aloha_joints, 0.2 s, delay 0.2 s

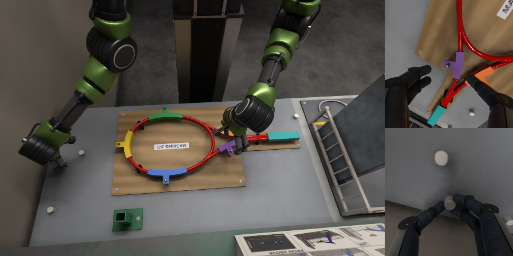R joints 45 9 62 -42 -80 -58, 326 -581 29, 8 -16 -98, 89 45 0, 9, tips 0 -14 145, 12 15 147, -12 8 146. L joints -29 -10 101 24 -109 55, 325 59 115, 16 8 -98, -91 -36 -18, 63, tips 0 41 145, 12 -39 147, -12 -39 147. Torso joints 845. Base. Camera 630 -123 825, -46 5 -89, 7 100 2
[-0.510, -0.178, 1.756, 0.411, -1.907, 0.968, 0.50, 0.000, 0.041, 0.145, 0.012, -0.039, 0.147, -0.012, -0.039, 0.147, 0.789, 0.165, 1.081, -0.726, -1.394, -1.007, 0.07, 0.000, -0.014, 0.145, 0.012, 0.015, 0.147, -0.012, 0.008, 0.146, 0.845, 0.000, 0.000, 0.000]

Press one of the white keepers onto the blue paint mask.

[-0.511, -0.178, 1.755, 0.411, -1.906, 0.969, 0.51, 0.000, 0.042, 0.145, 0.012, -0.040, 0.147, -0.012, -0.040, 0.147, 0.538, -0.055, 1.437, -0.724, -1.459, -1.146, 0.00, 0.000, -0.007, 0.142, 0.012, 0.008, 0.144, -0.012, 0.004, 0.145, 0.845, 0.000, 0.000, 0.000]
